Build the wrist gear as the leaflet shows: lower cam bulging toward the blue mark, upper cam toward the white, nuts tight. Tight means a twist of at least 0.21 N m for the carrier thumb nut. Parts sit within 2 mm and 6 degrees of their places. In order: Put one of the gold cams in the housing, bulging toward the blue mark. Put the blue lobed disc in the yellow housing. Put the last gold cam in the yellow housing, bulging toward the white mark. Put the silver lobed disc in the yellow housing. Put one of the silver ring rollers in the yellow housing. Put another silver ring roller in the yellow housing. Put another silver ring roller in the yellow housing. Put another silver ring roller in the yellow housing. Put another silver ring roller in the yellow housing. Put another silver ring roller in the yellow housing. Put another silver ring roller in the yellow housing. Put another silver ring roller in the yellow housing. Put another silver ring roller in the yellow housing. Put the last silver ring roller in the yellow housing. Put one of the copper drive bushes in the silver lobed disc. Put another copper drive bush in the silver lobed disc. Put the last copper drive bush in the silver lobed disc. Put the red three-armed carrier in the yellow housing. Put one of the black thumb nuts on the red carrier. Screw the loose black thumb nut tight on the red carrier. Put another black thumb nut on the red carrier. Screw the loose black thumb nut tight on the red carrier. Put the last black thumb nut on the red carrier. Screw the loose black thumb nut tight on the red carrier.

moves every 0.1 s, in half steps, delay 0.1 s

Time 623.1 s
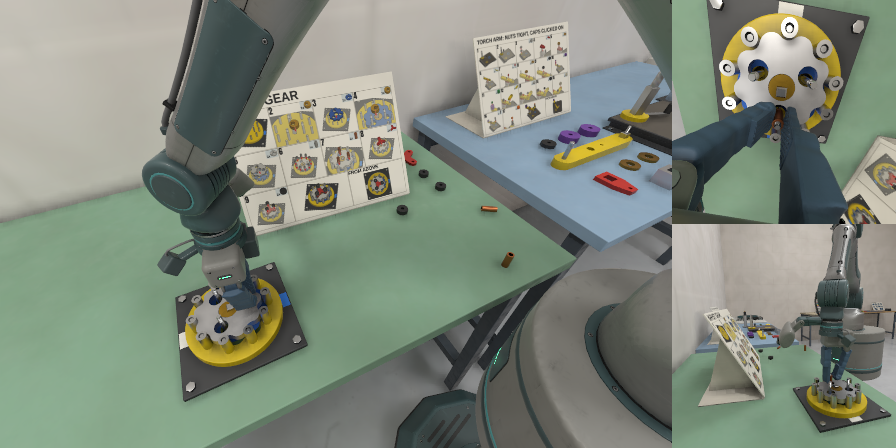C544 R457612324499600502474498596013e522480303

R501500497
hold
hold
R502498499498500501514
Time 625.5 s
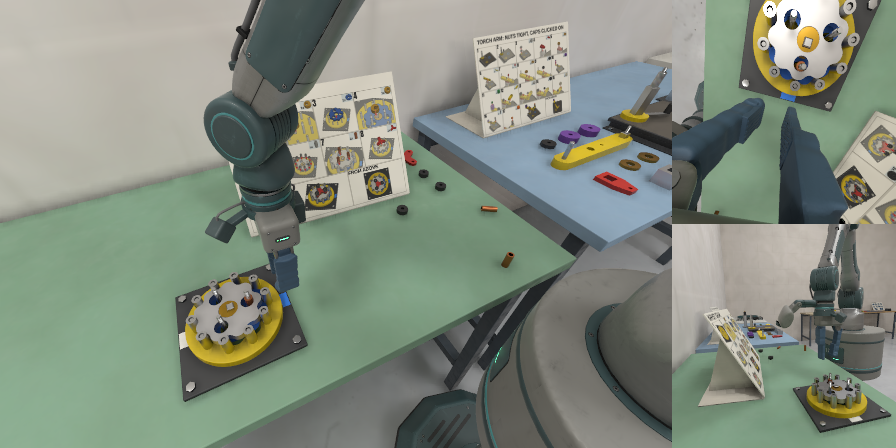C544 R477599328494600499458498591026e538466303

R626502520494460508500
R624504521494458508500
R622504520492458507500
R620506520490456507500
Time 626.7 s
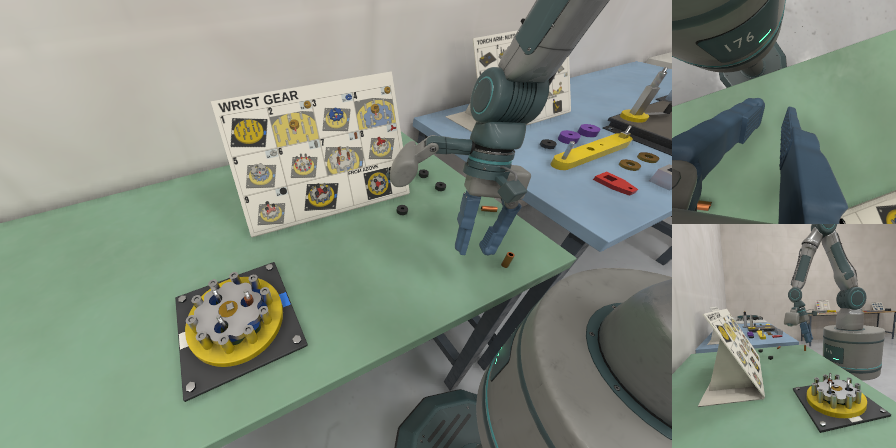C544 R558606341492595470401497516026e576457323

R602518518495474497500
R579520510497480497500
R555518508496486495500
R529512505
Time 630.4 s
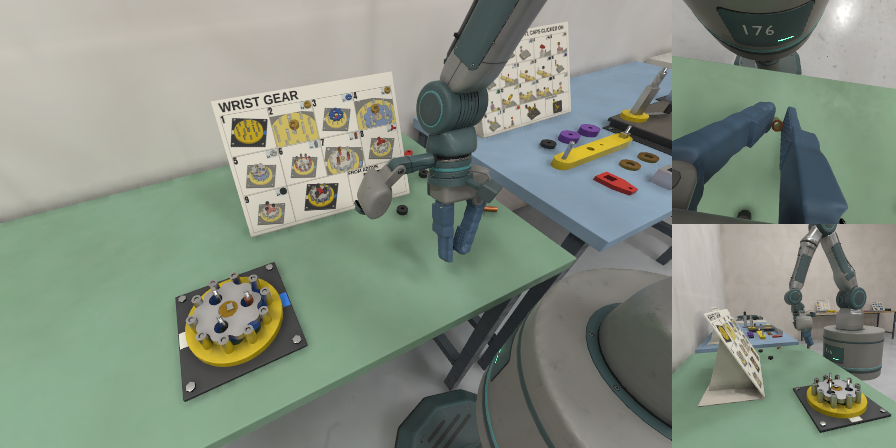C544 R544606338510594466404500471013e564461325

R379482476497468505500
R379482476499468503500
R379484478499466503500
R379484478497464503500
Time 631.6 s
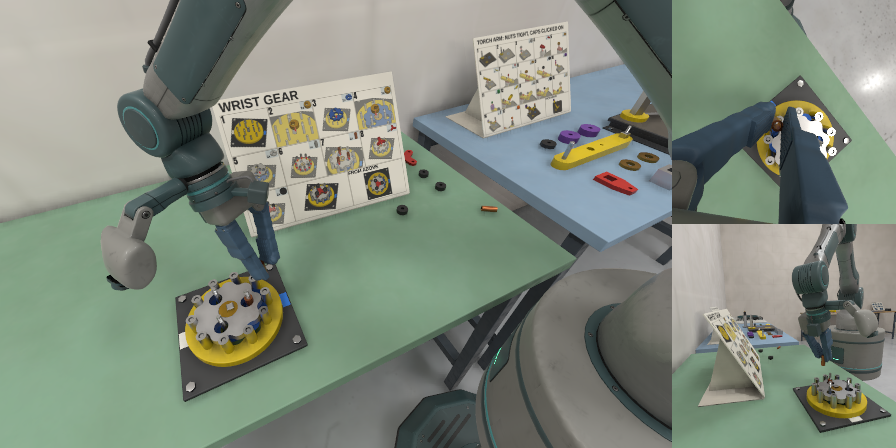C544 R464597324529593479449497414013e521483310

R414504486499486503500
R436508489499492503500
R462508493499494503500
R487504498
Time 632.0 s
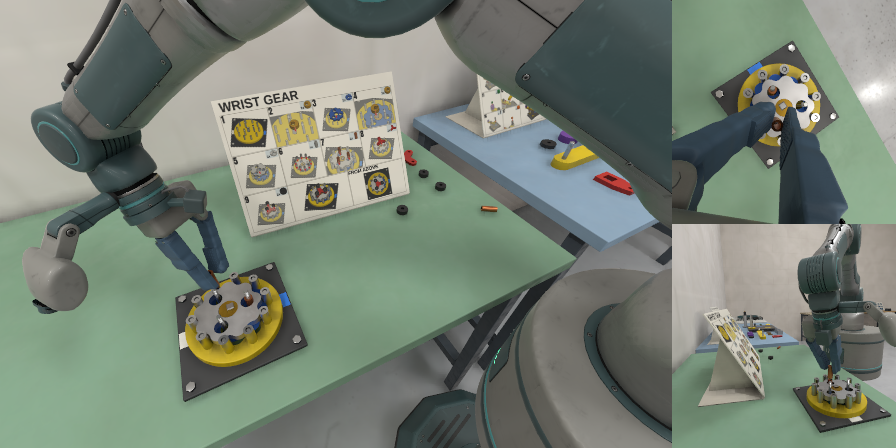C544 R446598321531593482458496409013e509497307

hold
hold
hold
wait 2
R504496501
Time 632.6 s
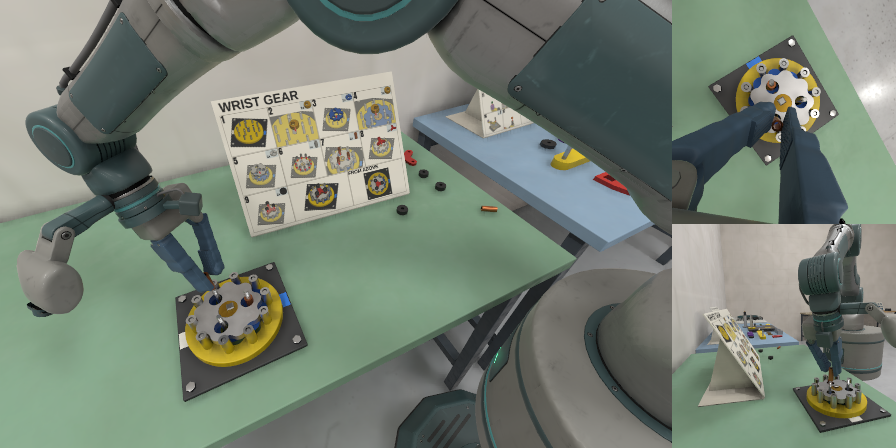C544 R445599321530594482459496409013e508499307

hold
R504496501
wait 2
R504502501
R504506501
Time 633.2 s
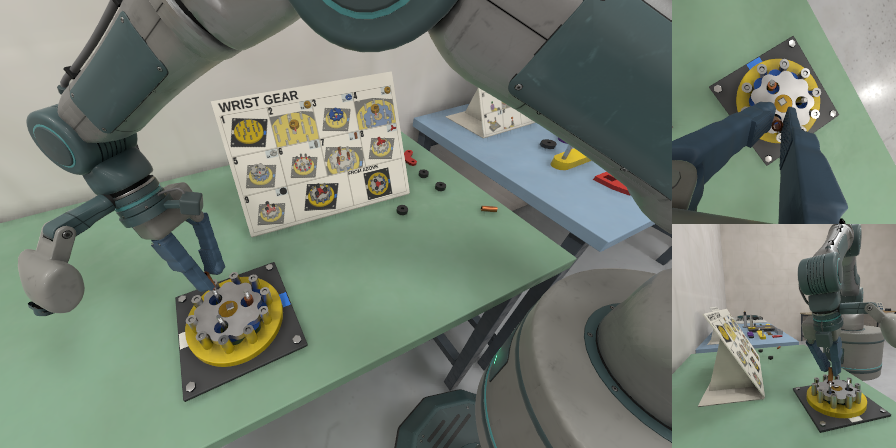C544 R445599321530594482459496409013e508499307

R504506501
R503506501
R503514501
R504522499
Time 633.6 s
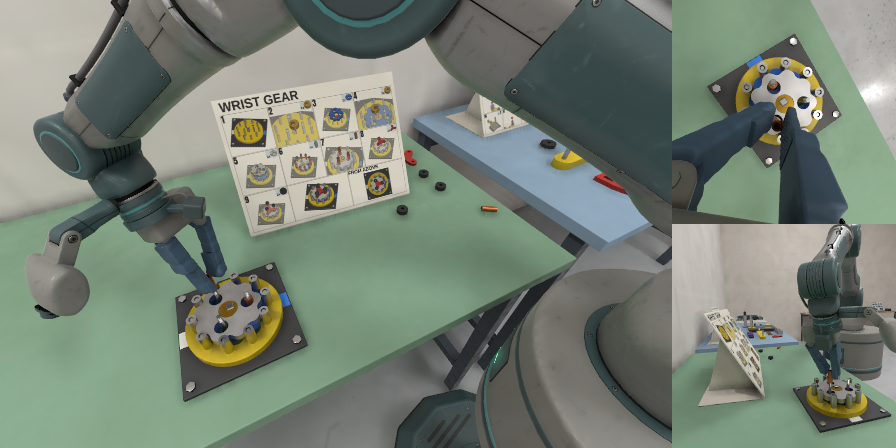C544 R446601321530593482459496409013e508500308

R502524499
R502524499
R502520499
R502512499
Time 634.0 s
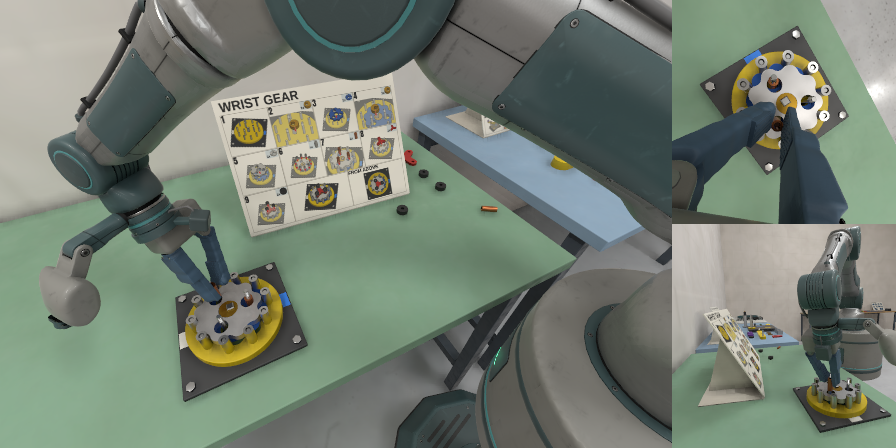C544 R446607321531593482459496409013e506503308

R504510501
R504510501
R504508501
R504506501
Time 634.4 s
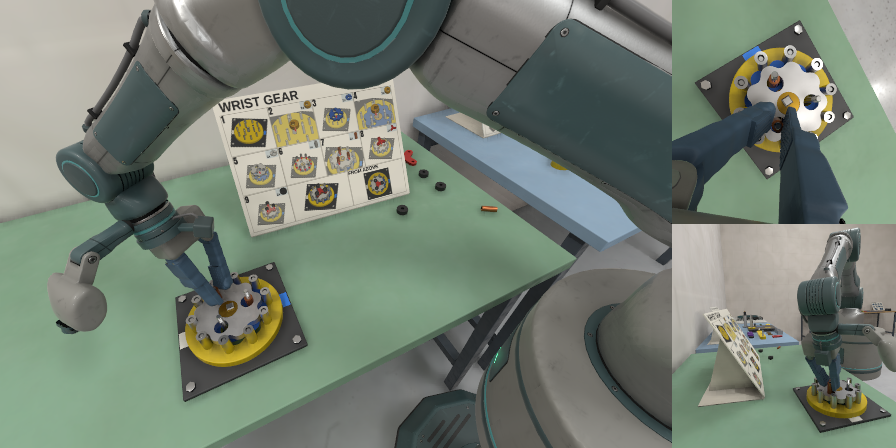C544 R446610321530594482459496409013e506504308

hold
hold
hold
R504496501500502500515
R504496501500502500507
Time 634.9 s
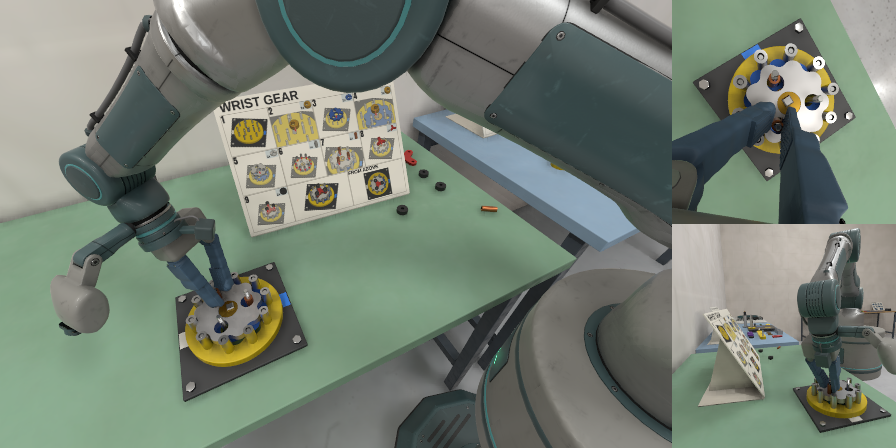C544 R446611321530594482459496409013e506505308

hold
hold
hold
hold
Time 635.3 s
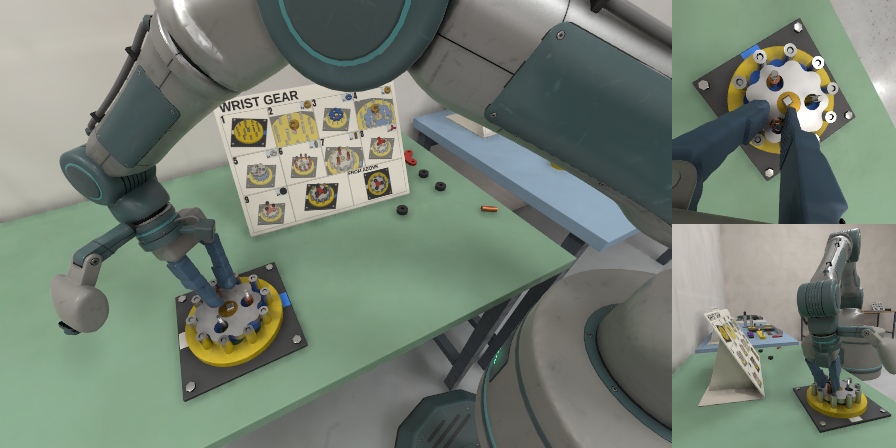C544 R446611321530594481458495409020e506504308

hold
R502498499
R502496499
R501496497
hold
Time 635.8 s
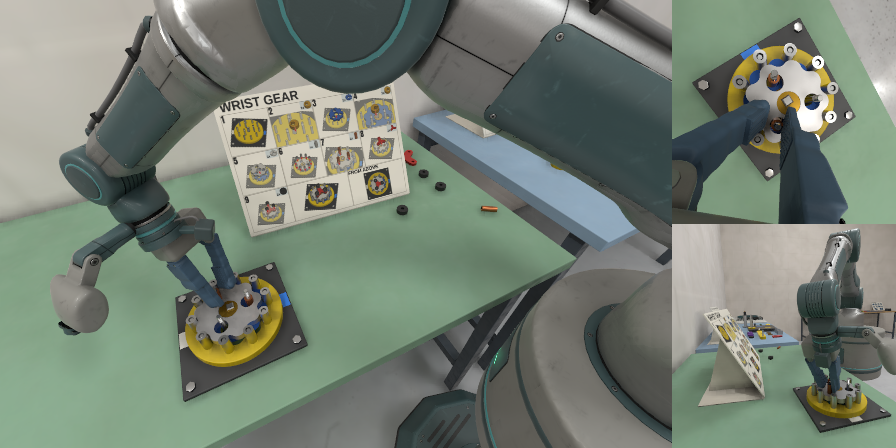C544 R446611321530593481458496409020e505505308

hold
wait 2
R504496499
R503496497
hold
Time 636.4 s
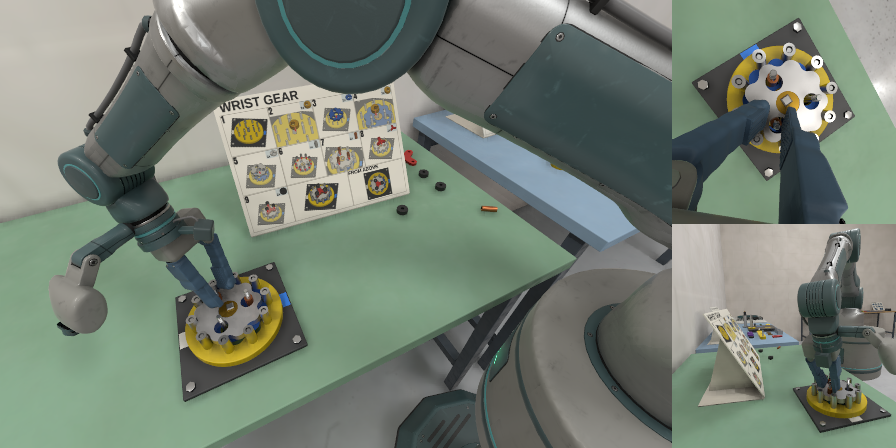C544 R445611321530593481458496409020e505505308

hold
hold
R503470501
R509446503
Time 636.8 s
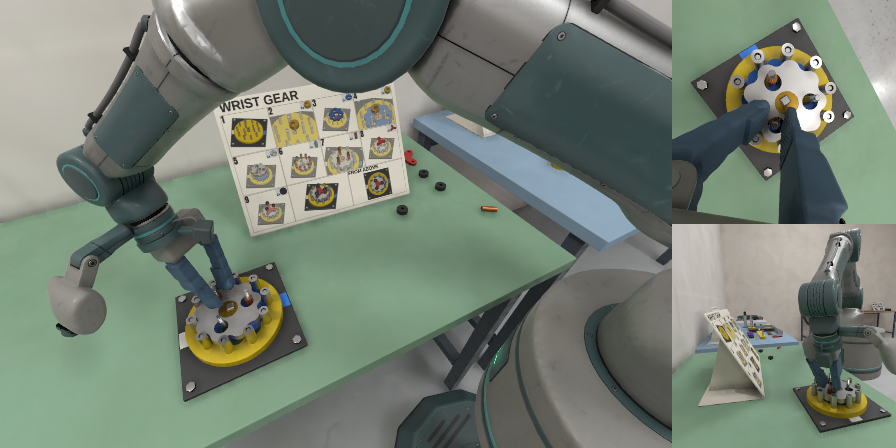C544 R445610321530593481458496409020e505505308

R538438515499498498500
R570448530496496493500
R596460545493496492500
R611472553493494490500
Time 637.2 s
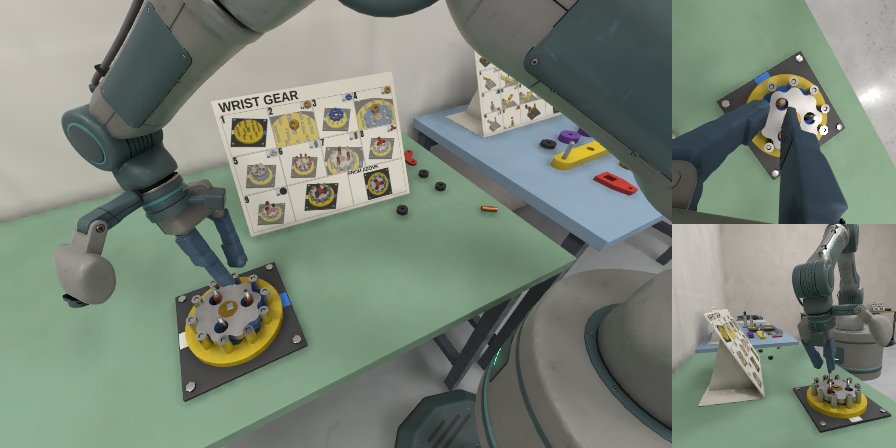C544 R455599325533592480459495409020e511495309

R618480553491494486500
R618486553491492484500
R620490554491492484500
R620492554491492484500
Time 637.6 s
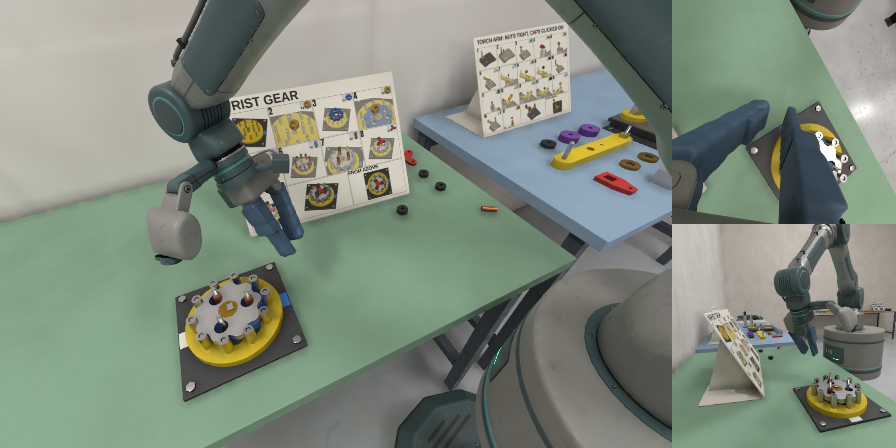C544 R480596337542588476464492407020e521485316

R620494554490492482500
R618496555490490482500
R618498555490490482500
R620500554489490480500
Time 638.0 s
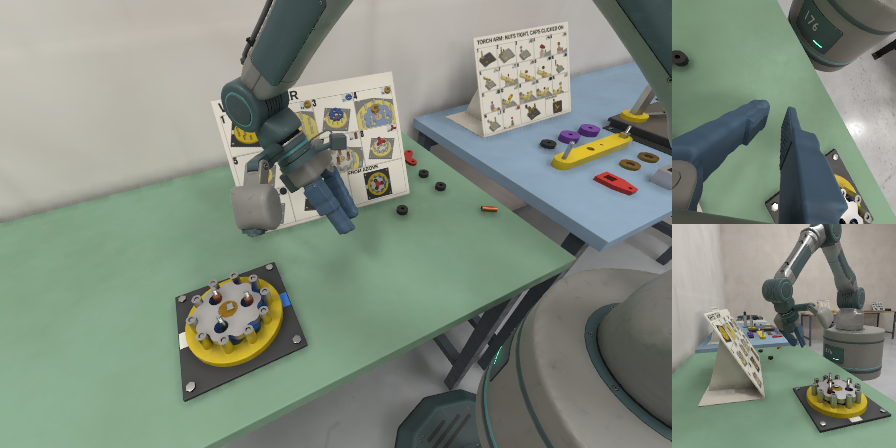C544 R506595348553580473468489406020e529481324

R620502554491490480500
R620502554491490480500
R620502554491490480500
R618506555492490482500
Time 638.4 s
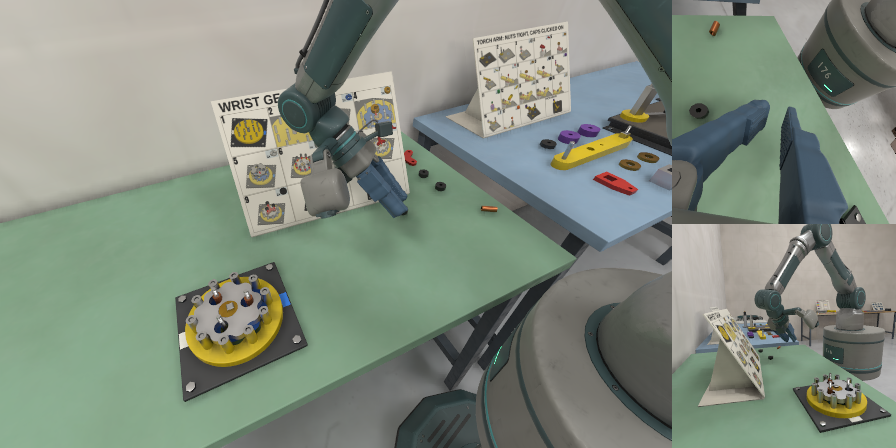C544 R531596360565570471473486405020e536482333

R618508555492490482500
R618510555492490482500
R618512553493490483500
R616514553493492483500
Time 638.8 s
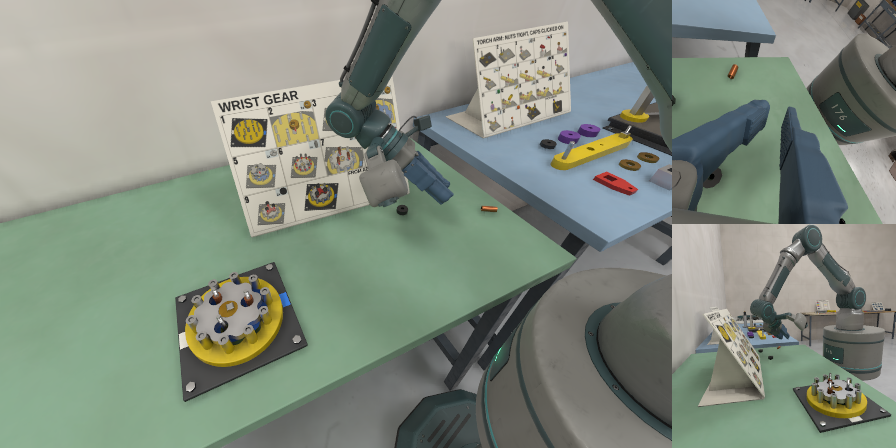C544 R557598371575559471477482404020e543485343

R616520553495492485500
R614524554496492487500
R603530547496492489500
R586538540499494490500
